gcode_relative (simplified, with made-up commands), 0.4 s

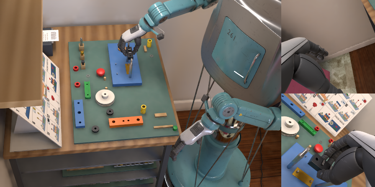R 301 -392 917, 2 0 -100, 90 -43 2, 18, tips 15 29 125, 24 62 125, 6 62 125. L 390 124 921, 0 0 -100, -100 0 0, 96, tips 15 12 123, 21 -106 124, 4 -106 125. Base. Camera 1028 626 2105, -41 -51 -76, -83 55 8

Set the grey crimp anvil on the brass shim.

T1 G91 G1 X-0.3 Y0.1 Z-60.7 A0.0 B0.0 C0.0 S3.8
